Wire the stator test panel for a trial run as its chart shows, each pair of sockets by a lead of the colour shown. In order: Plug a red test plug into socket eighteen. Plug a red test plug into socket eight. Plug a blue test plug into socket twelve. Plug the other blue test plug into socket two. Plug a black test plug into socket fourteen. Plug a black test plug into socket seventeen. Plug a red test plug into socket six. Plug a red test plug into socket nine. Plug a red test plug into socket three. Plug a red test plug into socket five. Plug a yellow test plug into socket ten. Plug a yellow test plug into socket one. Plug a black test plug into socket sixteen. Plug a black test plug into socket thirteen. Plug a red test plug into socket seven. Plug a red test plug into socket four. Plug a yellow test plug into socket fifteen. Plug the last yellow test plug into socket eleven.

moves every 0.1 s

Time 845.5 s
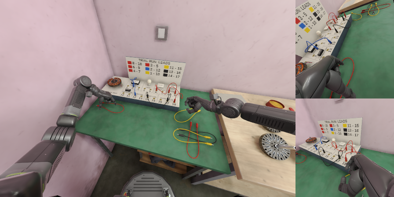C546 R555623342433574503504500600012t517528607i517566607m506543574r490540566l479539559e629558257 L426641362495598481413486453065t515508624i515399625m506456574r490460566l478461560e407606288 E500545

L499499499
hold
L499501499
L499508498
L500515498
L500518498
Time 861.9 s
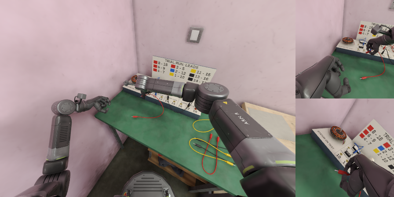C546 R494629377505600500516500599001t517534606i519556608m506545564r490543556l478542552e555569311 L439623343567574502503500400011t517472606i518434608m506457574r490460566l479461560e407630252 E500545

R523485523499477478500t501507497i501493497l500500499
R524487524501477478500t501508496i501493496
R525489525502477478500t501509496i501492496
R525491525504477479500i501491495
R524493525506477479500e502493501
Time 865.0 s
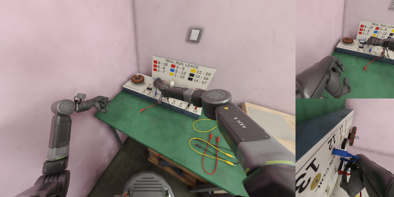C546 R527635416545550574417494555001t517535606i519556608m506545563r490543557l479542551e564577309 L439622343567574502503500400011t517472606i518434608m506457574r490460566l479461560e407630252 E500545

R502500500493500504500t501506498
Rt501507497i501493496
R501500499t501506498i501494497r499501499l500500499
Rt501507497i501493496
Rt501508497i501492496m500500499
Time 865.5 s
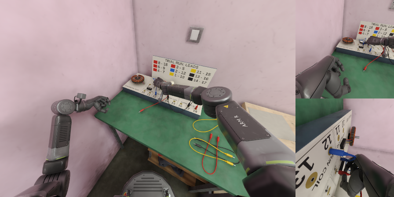C546 R527636417543556571417494556001t517535606i519556608m506545563r490543556l478542551e563574310 L439622343567574502503500400011t517472606i518434608m506457574r490460566l479461560e407630252 E500545

Rt502509496i502491495
Rt502510495i502490494
Rt502513493i502487492m500500501l500500501
R501502499t503520487i504480486r500499501
R501504498t504524483i505477482
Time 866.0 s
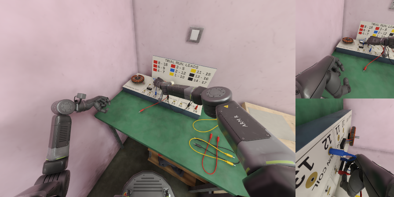C546 R527636417543556571417494556000t517535606i520556608m506545563r489543556l478542551e563574310 L439622343567574502503500400011t517472606i518434608m506457574r490460566l479461560e407630252 E500545

R501508498t504525483
R502509498r500501499
R502513498m500500499l501500499
R503517497i506476481
R504518497
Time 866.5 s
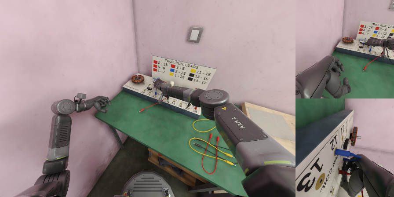C546 R527638417543555571417494556000t516536606i518557608m506545563r490543556l478542551e562578310 L439622344567574502503500400011t517472606i518434608m506457574r490460566l479461560e407630253 E500545

R504521497
R504523497
R504523497
hold
hold
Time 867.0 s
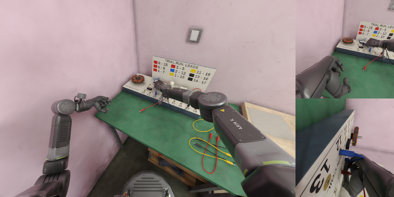C546 R528641417543555571417493556000t512538604i518558609m506545562r490543556l478542551e562580310 L439622344567574502503500400011t517472606i518434608m506457574r490460566l479461560e408630254 E500545

hold
R503516498
R501506499
R499496500t508522487
R499495500t507516491i504481486m500499503r500499502l500499501
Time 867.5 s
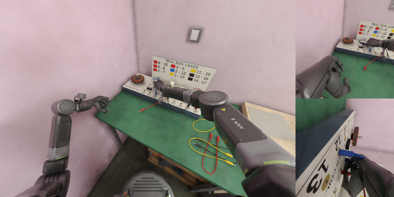C546 R527640416543556570417494556000t514537605i518557609m506545563r490543556l478542551e562579309 L439622344567574502503500400011t517472606i518434608m506457574r490460566l479461560e407630253 E500545

Rt505504498i501494495m500498507r500499503l501499503
R500497499t504495502i500505499m500499507r500498508l501498507
Rt503493503i499507500m500499506r500498508l500499505
Rt503493503i499507500m500500503r500499507
Rt501496500m500500502r500499505l500500502
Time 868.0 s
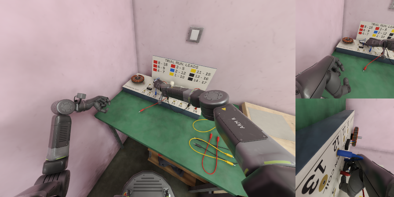C546 R527639416543556571417494556009t518530608i518564608m506543571r490540566l478540557e562578309 L439622343567574502503500400011t517472606i518434608m506457574r490460566l479461560e407630252 E500545

Rt500500499m500500502r500500504
R501498499t499498499i499504500m500500502
R498496495i499504500m500500502l501500501
R495491491499500501500t499497500i499505500
R490485483495502504500t499497500i499505500r500500499e510476503
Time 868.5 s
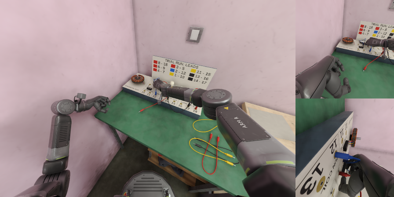C546 R525638414543557570417494556014t517527607i517569608m506543574r490540569l479539559e564577309 L439622343567574502503500400011t517472606i518434608m506457574r490460566l479461560e407630252 E500545

R487479477489504507500t500497500e509465505
R483476471484506511500t500495500r500500498e508459504
R480476467480507514500r500500498e507462502
R477480464478508516500t500495500i500503500e504468501
R476486463478508516500i500502500e503478500
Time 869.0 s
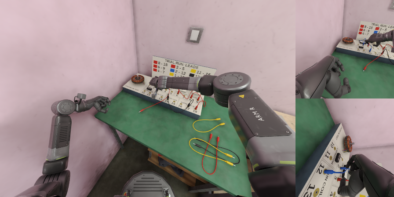C546 R515629399534582545425495566023t517521607i516574608m506543574r490540566l479539559e568560310 L439623343567574502503500400011t517472606i518434608m506457574r490460566l479461560e407630252 E500545

R474494462479508517500t499495501i500505500e502487500
R473499461480508518500t499498500i499502500
R474504462481508519500t499497500i499502500
R474508463481508519500t500501499i500498500
R475514464481508520500t500504499i500497499
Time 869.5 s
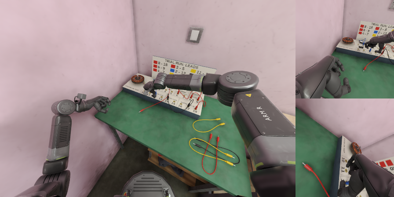C546 R501631379509599511436497577026t516518606i516576608m506543574r490540566l479539559e571558310 L439623343567574502503500400011t517472606i518434608m506457574r490460566l479461560e407630252 E500545

R476520466482508520500t500503500i500498500
R479526469483508520500t500503500i500496499e506525497
R482531473484508521500t501510498i502489497m500500497r500500497l500500498e507530495
R487534479485508522500t501502500i501496500m500501500r500501500l500500501e507537493
R491535485486508522500t501500500i500496501m500500501r500500501
